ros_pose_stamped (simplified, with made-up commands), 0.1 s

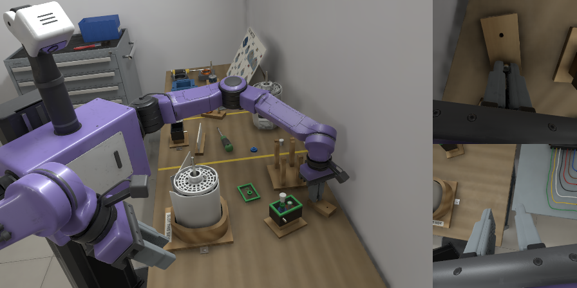R 502 -145 318, 31 49 -82, 84 -54 0, 30. L 575 404 32, 0 0 -100, -57 -82 0, 8. Base. Camera 816 -372 763, -51 66 -55, 82 57 -9
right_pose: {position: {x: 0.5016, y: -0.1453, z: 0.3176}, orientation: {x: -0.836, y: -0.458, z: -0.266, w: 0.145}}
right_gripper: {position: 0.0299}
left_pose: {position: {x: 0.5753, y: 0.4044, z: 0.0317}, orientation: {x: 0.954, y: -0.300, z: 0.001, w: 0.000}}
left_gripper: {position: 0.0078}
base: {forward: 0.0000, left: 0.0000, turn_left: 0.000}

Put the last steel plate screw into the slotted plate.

right_pose: {position: {x: 0.5016, y: -0.1454, z: 0.3176}, orientation: {x: -0.836, y: -0.458, z: -0.266, w: 0.145}}
left_pose: {position: {x: 0.5744, y: 0.4035, z: 0.0435}, orientation: {x: 0.954, y: -0.300, z: 0.002, w: 0.000}}
left_gripper: {position: 0.0000}
